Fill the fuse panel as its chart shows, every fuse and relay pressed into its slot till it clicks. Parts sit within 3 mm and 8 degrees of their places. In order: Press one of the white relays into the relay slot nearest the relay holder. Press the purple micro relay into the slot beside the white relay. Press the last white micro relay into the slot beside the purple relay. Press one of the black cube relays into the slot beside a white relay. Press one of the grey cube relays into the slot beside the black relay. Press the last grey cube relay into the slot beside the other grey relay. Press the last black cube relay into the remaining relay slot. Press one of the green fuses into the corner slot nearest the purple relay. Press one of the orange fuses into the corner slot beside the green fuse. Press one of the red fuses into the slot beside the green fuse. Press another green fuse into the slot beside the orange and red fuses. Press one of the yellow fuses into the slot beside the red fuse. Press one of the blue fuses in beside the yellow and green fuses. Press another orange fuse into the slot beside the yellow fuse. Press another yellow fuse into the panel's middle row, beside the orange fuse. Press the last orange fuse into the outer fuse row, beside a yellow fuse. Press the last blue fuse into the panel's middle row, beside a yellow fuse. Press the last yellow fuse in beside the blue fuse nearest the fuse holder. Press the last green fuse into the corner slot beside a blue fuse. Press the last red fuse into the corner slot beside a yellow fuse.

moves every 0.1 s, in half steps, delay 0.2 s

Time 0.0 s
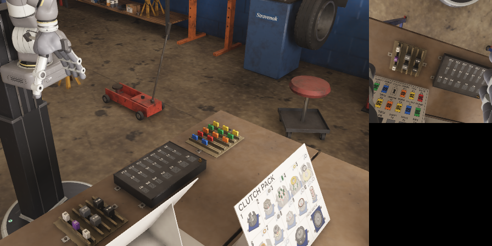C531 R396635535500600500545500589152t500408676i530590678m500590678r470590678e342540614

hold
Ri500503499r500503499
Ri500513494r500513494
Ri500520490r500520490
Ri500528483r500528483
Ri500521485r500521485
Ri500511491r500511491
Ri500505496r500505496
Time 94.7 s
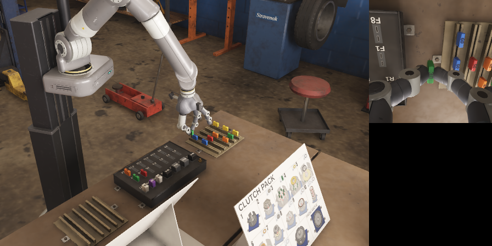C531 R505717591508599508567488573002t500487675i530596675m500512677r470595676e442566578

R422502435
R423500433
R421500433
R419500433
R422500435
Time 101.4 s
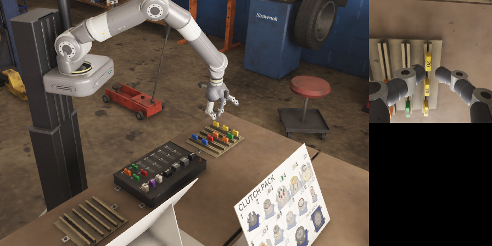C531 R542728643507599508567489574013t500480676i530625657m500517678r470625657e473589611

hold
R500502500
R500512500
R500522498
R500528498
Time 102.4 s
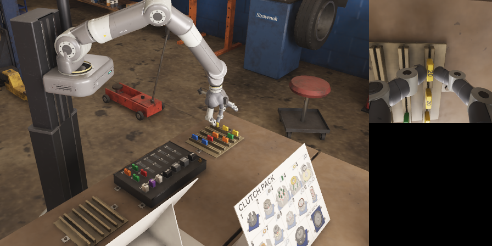C531 R543735643508599508567489574006t500484676i530625657m500514678r470625657e476594611

Rt500514493i500494506m500476487r500494505
R500496500t500523487i500493506m500463477r500493506
R500478500t500526486i500493506m500461476r500492506
R498456498i500492506m500461476r500492506
R491430489i500492506r500492506
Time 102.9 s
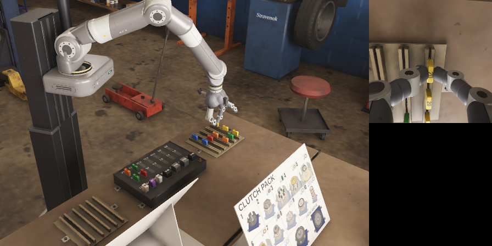C531 R542734643508599508567489574002t500486675i530618662m500511677r470618662e475592611

R482416476i500492506r500492505
R461436449i500492505r500492505
R443468425i500493504r500492505
R436490414i500495503r500492505
R433498412i500494503r500492505
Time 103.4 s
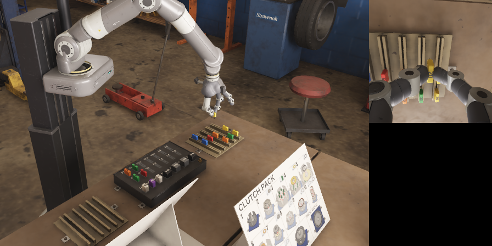C531 R534717632509599508567488574002t500486675i530606671m500511677r470606671e464577604

R433500412i500494503r500493504
R433500412
R433500412i500496502r500498501
R434500414i500496502
R434500414
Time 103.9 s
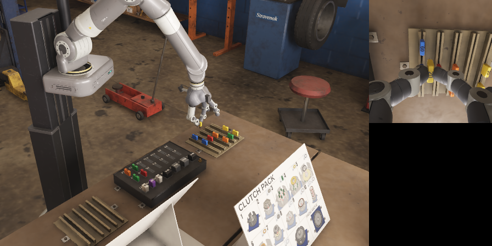C531 R516717608508599508567488574002t500486675i530599675m500511677r470597676e452569589

R434500414
R433500412
R433502412
R434500414
R433500412
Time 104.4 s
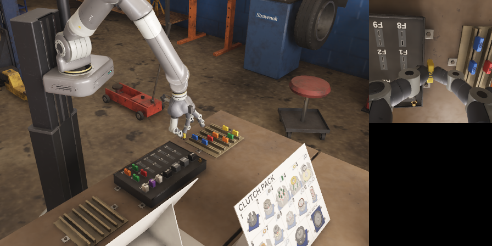C531 R497717584508599508567488574002t500486675i530596676m500511677r470597676e438565576

R433500412
R434500414
R434500414
R436506416
R445522429
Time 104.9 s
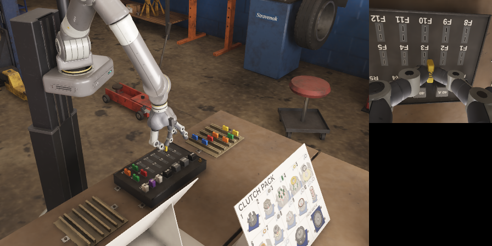C531 R478717559508599508567488574002t500486675i530596676m500511677r470597676e422564564

R461538445
R479540470
R493532491
R498518500
hold
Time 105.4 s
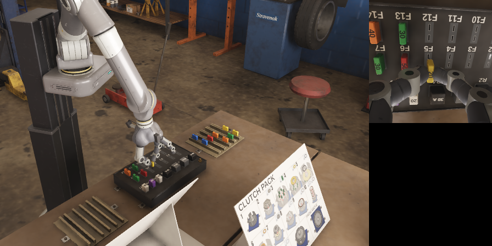C531 R469725547508599509567488574002t500486675i530596676m500511677r470597676e417570555

hold
hold
R502502502
R502506502
R502510500
R500512500
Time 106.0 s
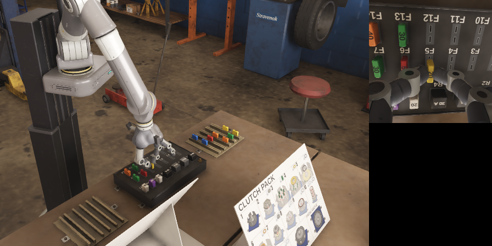C531 R469726547508599508567489574002t500486675i530596676m500511677r470597676e419571555

R500508500
hold
hold
R500512502
R500520502
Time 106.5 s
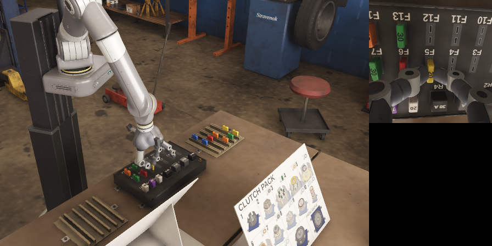C531 R469728547508599508567489574002t500486675i530596676m500511677r470597676e419572554

R500522500
R500524502
R500520502
hold
hold
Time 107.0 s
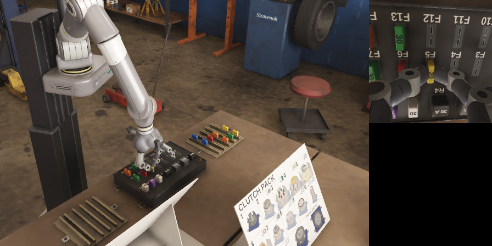C531 R469731547508599508567489574002t500487674i530596676m500512677r470597676e421574553

R500508500t500513494m500479490
R500500500t500500501m500499500
R500498502t500499500m500501500
Rt500498500m500502500
R502500502
